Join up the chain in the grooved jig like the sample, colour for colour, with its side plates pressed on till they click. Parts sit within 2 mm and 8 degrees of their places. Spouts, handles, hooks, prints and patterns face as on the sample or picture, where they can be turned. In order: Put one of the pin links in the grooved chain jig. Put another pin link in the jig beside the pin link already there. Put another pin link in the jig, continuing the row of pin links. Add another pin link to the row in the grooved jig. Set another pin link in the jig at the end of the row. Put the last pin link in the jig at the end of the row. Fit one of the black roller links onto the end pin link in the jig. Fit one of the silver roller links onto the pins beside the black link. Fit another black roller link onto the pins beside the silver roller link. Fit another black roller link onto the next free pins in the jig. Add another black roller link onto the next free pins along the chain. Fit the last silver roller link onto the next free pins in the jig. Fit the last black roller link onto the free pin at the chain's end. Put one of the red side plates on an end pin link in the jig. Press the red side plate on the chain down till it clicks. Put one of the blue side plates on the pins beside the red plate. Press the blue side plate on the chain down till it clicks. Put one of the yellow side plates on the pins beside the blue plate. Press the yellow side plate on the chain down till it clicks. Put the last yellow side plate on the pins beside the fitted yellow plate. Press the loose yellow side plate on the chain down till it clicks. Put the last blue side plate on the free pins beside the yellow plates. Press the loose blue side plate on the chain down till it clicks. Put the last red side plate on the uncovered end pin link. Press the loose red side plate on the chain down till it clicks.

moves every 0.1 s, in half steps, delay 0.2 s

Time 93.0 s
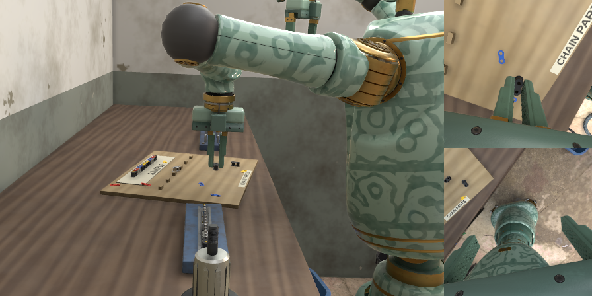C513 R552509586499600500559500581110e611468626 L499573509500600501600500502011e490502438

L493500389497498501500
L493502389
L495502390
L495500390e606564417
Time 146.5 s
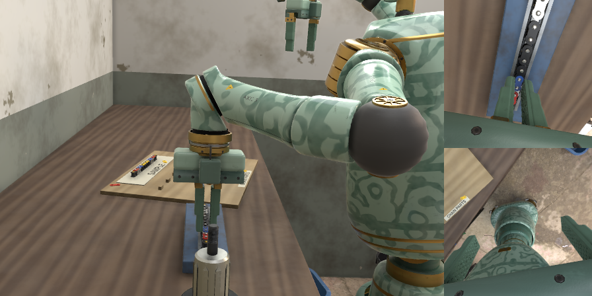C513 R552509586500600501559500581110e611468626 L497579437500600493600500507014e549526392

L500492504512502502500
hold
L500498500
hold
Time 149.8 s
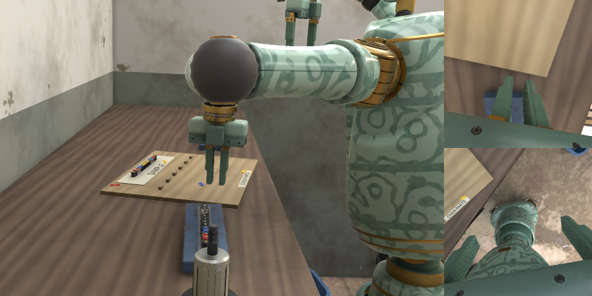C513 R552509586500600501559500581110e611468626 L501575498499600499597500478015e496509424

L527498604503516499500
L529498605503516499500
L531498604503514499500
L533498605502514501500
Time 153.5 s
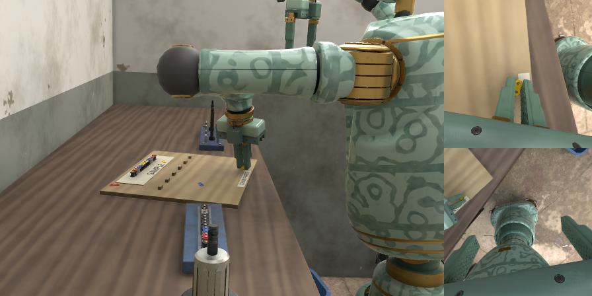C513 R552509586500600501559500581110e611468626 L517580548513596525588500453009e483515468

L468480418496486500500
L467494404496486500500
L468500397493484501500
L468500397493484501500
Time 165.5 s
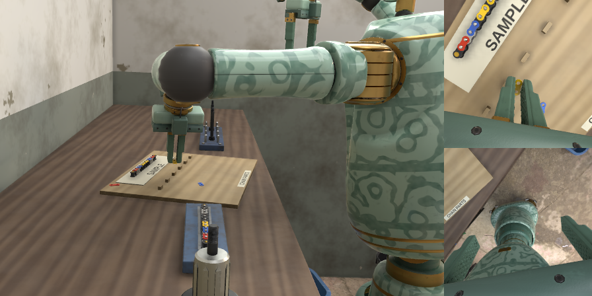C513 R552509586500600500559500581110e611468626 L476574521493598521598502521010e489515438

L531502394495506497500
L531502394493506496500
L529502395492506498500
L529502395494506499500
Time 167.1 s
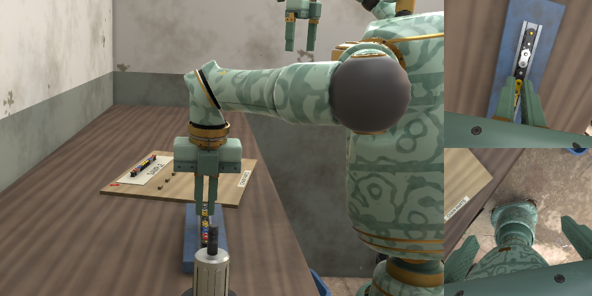C513 R553508586499600501559500581110e611468626 L496576451499600509600500507009e543514392

L500504500
L500508500
L501508498
L501508498
hold
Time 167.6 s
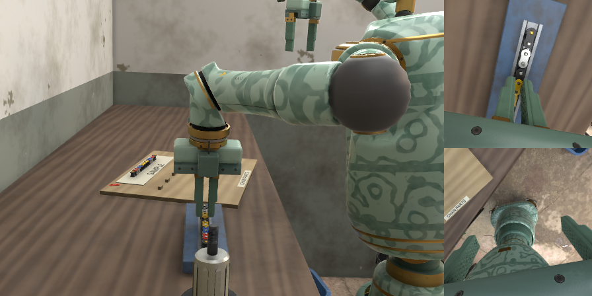C513 R552509586499600501559500581110e611468626 L496578451499600509600500507009e543514392

hold
hold
L502500501500500500504
hold
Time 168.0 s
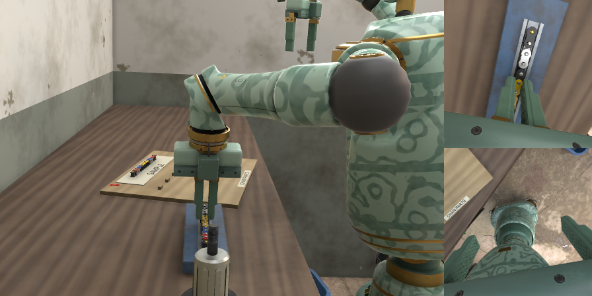C513 R553509586499600501559500581110e611468626 L496578451499600509600500507009e543514392

hold
L500500500
L499498497495500502500
L500494496484500500500
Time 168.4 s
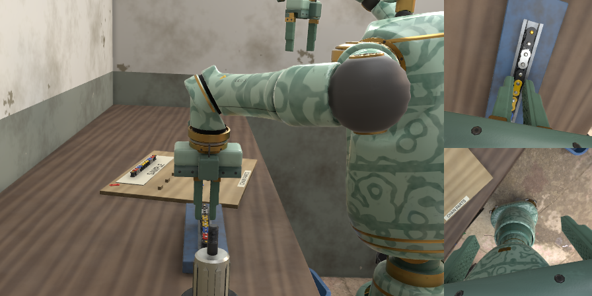C513 R553509586499600501559500581110e611468626 L496578451499600509600500507013e543514392

L500492496482500499500
hold
hold
hold
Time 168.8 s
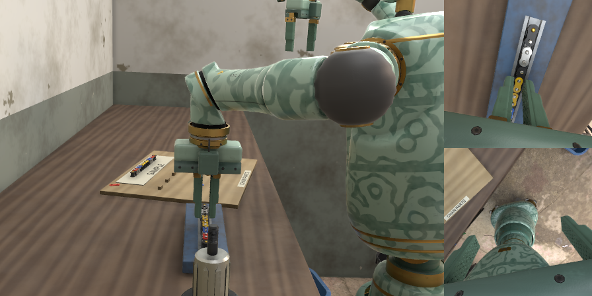C513 R552509586500600501559500581110e611468626 L496577451499600500600501507013e538512393

L500500500500500500495
hold
hold
L503498499
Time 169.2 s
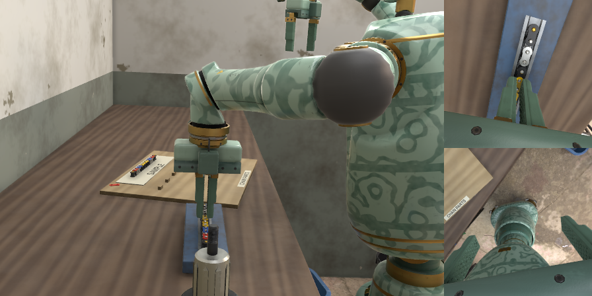C513 R552509586499600501559500581110e611468626 L495577451500600500600501507007e538512393

L503502499
L500510500
L500516500
L501522498
L501524498
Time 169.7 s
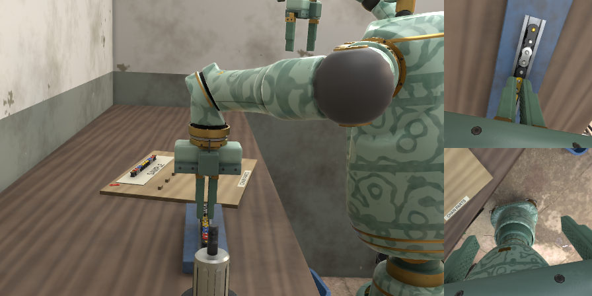C513 R553508586499600501559500581110e611468626 L496578451499600500600501507007e538512393

hold
hold
L501510498
L500498500501500498508
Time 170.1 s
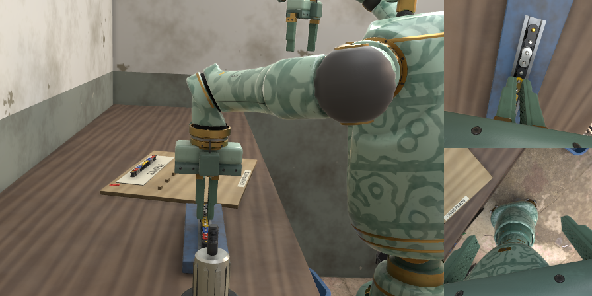C513 R553509586499600501559500581110e611468626 L496578451499600499600501507007e538512393

L500484512
L499474527500498500500e475502509
L498480554500494500500e444502522
L495492579500492500500e416504536
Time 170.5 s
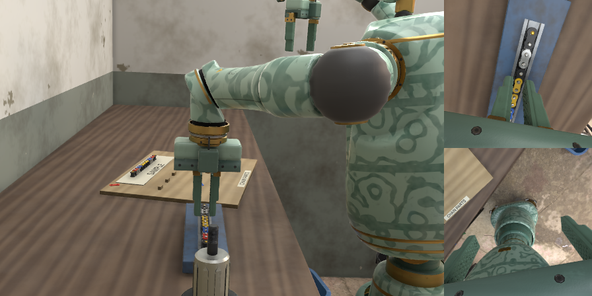C513 R553508586499600501559500581110e611468626 L496575453499600500600501507015e536512394

L494500597500490500500e400508552
L492500605500490500500
L494500609501490498500
L493498608503490499500
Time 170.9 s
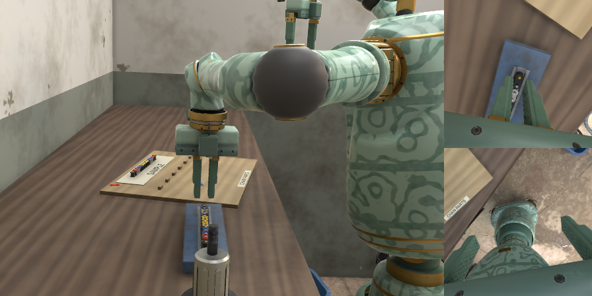C513 R552509586500600501559500581110e611468626 L494574476500600499599501515015e515513405

L495498607502490501500
L494498606500490500500
L493498608500490500500e433502605
L492500605502490501500
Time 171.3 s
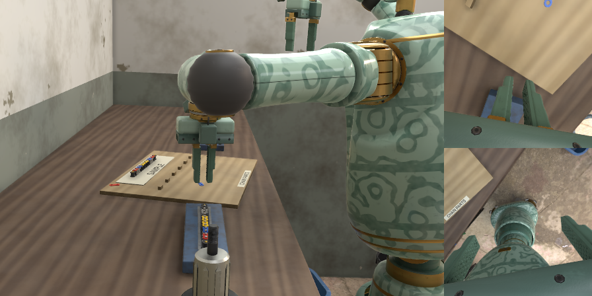C513 R552508586499600501559500581110e611468626 L492574500500600499597500523015e496516425

L494506593502490501500
L496516573502492501500
L497524542502494501500
L497526514
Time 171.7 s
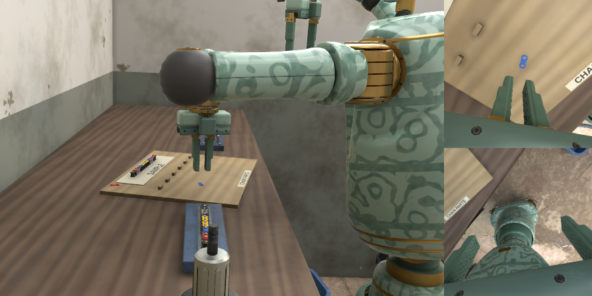C513 R552509586499600501559500581110e611468626 L491576517500600499596501529015e486517446

L498516499
hold
L500500500
hold
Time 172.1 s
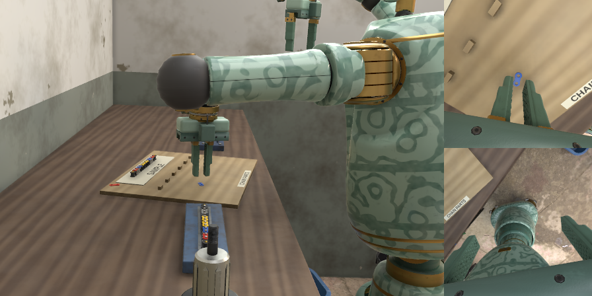C513 R552508586499600501559500581110e611468626 L491580519499600500595501530015e486519448

hold
L501510498
L501522498
L500522500
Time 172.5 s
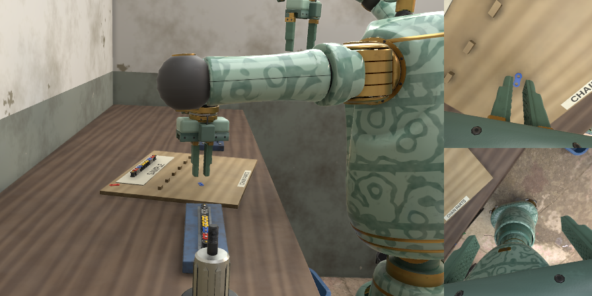C513 R553508586499600501559500581110e611468626 L491581519499600500595501530015e486519448

L500518500
L502512501
hold
L500502500
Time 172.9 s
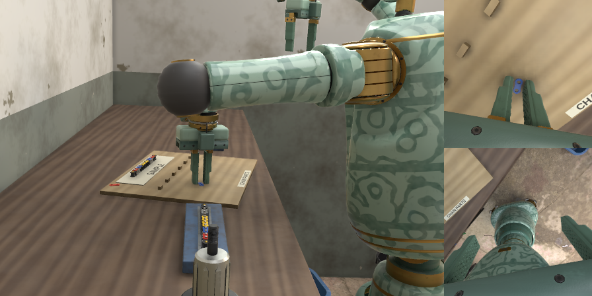C513 R553508586499600501559500581110e611468626 L491585519500600500595501530015e486522448

L500502500500500500494
hold
L500502500502500501500
L501500498515500506500
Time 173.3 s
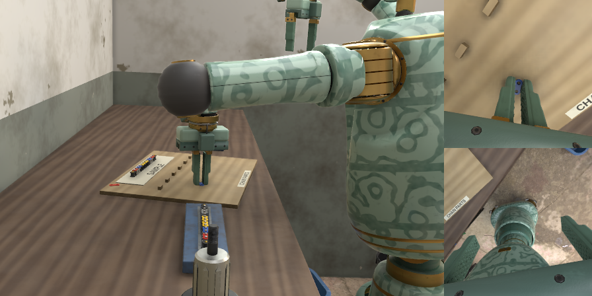C513 R553509586499600501559500581110e611468626 L491585520500600500595500530010e486522448

L501500498531500510500
L500502496537500511496
L499502497535500510508
L501502498521500507500
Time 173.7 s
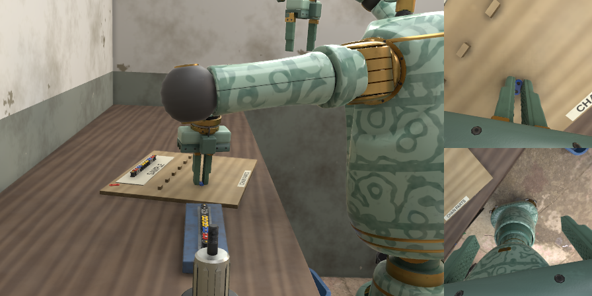C513 R553508586499600501559500581110e611468626 L491584519494598518595501530010e490523438

hold
hold
hold
hold
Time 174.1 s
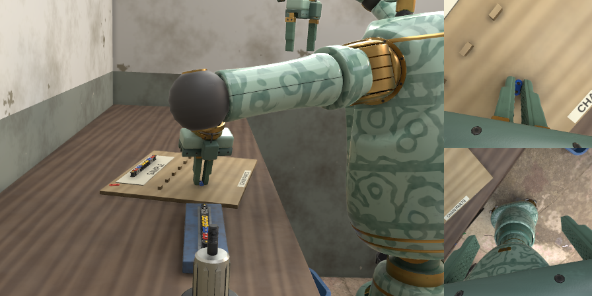C513 R553509586499600501559500581110e611468626 L491584519490596527595501530010e492524433

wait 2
L501492498
L501478494
L503458481497504498500
L504448463494508499500
L505462437491508500500
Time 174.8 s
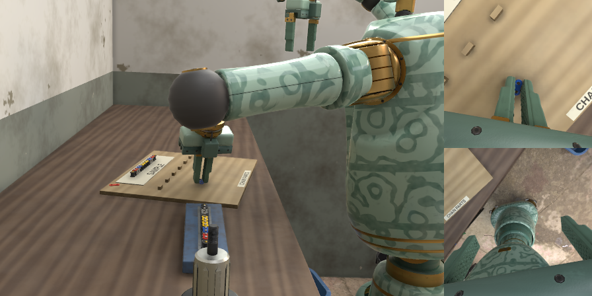C513 R552509586500600501559500581110e611468626 L491579518491596526596501529010e493522431

L508482411489510499500
L507494396489510499500
L507500392490510497500
L509500393490512497500
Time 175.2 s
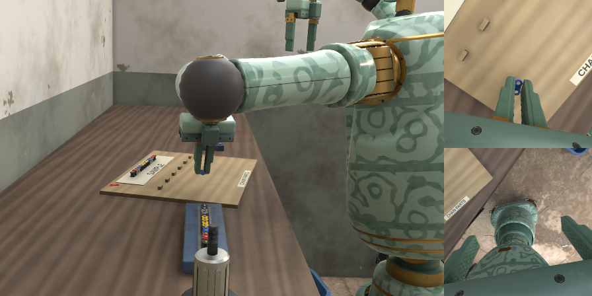C513 R552509586500600501559500581110e611468626 L492574500493598520597502522010e502516417

L510500391489512499500
L508502390489512499500
L507502392488510498500e587480446
L507502401490510497500e580486460
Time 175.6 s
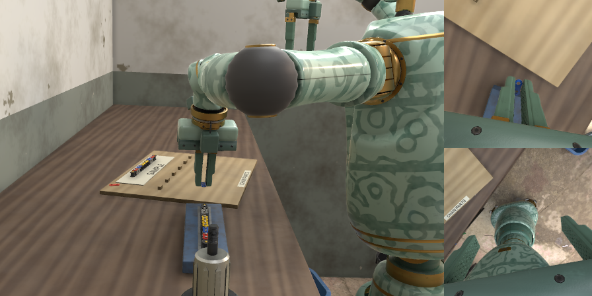C513 R552509586499600501559500581110e611468626 L494574477496599514599502513010e520511401

L507504417492508498500e566488472
L506508444494506499500e540492486
L505512471
L500508488498502499500
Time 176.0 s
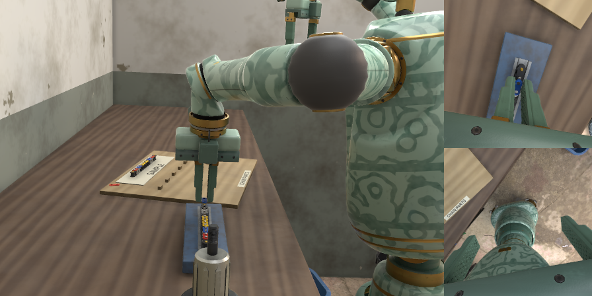C513 R553508586499600501559500581110e611468626 L495575460498600509600501508010e534508395

L499502497498500499500
hold
hold
L500504500
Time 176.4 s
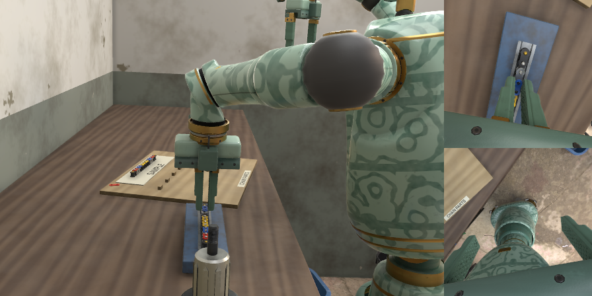C513 R552509586499600501559500581110e611468626 L495576458499600508600500507010e535508394

L502506501
L503508499
L501508498
hold
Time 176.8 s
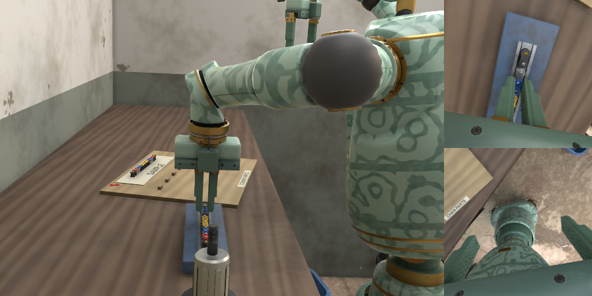C513 R552509586499600501559500581110e611468626 L495577458499600508600500507010e535508394

hold
hold
hold
hold
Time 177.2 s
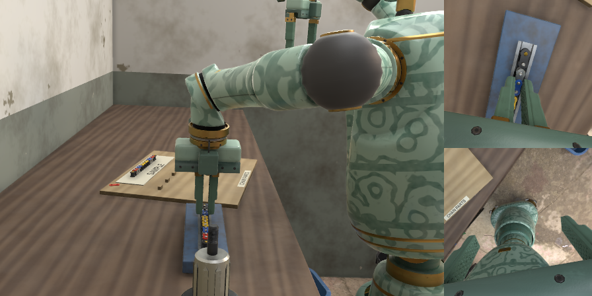C513 R553509586499600501559500581110e611468626 L495578458499600508600500507010e535508394

L500500500500500500510
L502500501500500500504
L500498500497500501500
L500494496488500500500
L500492496485500498500
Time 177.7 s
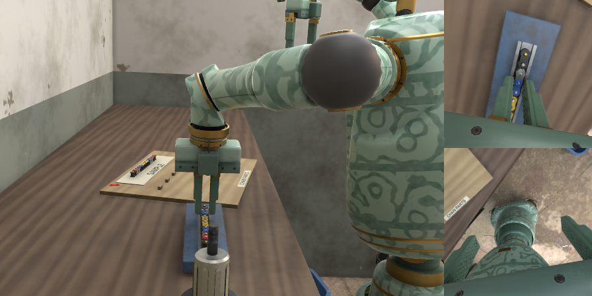C513 R552509586499600501559500581110e611468626 L495578458499600507600501507014e534508395

hold
hold
hold
L501500498500500500494
